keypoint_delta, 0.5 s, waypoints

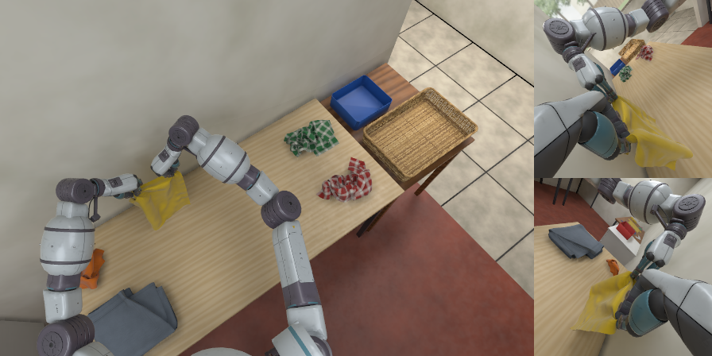R -428 1167 594, -11 98 17, -82 0 -57, 0, tips 20 48 154, 30 61 154, 11 62 155. L -561 1163 505, -12 98 17, -82 0 -57, 0, tips 21 -46 154, 30 -65 155, 9 -65 156. Base. Camera 1500, -3 90 43, 100 4 0

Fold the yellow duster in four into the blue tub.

R507513493475487534475487534t505538482i499478489m497487493 L504513492476488534476488534t505459481i498524488m498516491 B500500500
